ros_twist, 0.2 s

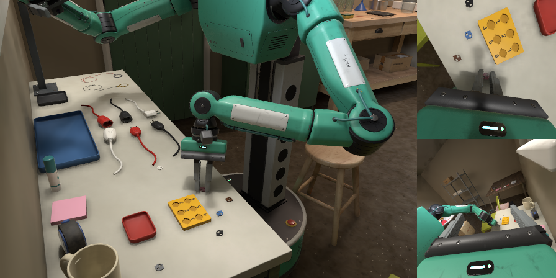R 625 -67 429, -17 98 -7, 94 14 -31, 110. L 483 306 15, 23 22 -95, 69 -72 0, 15. Camera 898 854 527, -55 -69 -48, -79 62 1

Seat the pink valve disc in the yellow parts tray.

right_twist: {linear: {x: 0.000, y: 0.000, z: 0.000}, angular: {x: 0.00, y: 0.00, z: 0.00}}
right_gripper: {position: 0.110}
left_twist: {linear: {x: 0.000, y: 0.000, z: 0.000}, angular: {x: 0.00, y: 0.00, z: 0.00}}
left_gripper: {position: 0.012}
